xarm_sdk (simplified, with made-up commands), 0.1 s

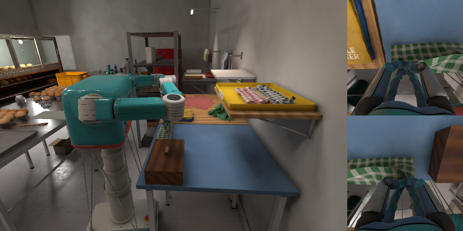R 339 38 148, 0 -1 -100, -82 -57 0, 0, tips 0 -4 119, 5 0 123, 0 9 123, -8 0 124. L 372 208 134, -1 0 -100, 57 -82 0, 1, tips 0 7 123, 9 0 123, 0 -7 123, -11 0 123. Base. Camera 316 -936 567, 6 92 -38, 100 -7 -2
right.set_servo_cartesian([339.5, 38.0, 148.5, 179.8, -0.4, -55.0])
right.set_gripper_position(0)
right.move_thumb(0.0, -3.7, 118.7)
right.move_index(5.1, 0.0, 122.7)
right.move_middle(0.0, 9.1, 123.5)
right.move_ring(-8.1, 0.0, 124.1)
left.set_servo_cartesian([371.7, 208.1, 133.8, -179.7, 0.4, 34.6])
left.set_gripper_position(6)
left.move_thumb(0.0, 7.3, 122.9)
left.move_index(8.6, 0.0, 123.2)
left.move_middle(0.0, -7.0, 122.8)
left.move_ring(-11.2, 0.0, 123.3)
base.move(0.0, 0.0, 0.0)

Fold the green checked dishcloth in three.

right.set_servo_cartesian([338.0, 37.9, 147.1, 179.8, -0.3, -55.0])
right.move_thumb(0.0, 16.6, 102.0)
right.move_index(-31.7, 0.0, 83.9)
right.move_middle(0.0, -31.9, 82.0)
right.move_ring(33.1, 0.0, 80.6)
left.set_servo_cartesian([370.6, 207.9, 132.6, -179.7, 0.4, 34.7])
left.set_gripper_position(0)
left.move_thumb(0.0, -21.6, 98.0)
left.move_index(-31.3, 0.0, 83.2)
left.move_middle(0.0, 32.1, 82.6)
left.move_ring(29.9, 0.0, 83.8)
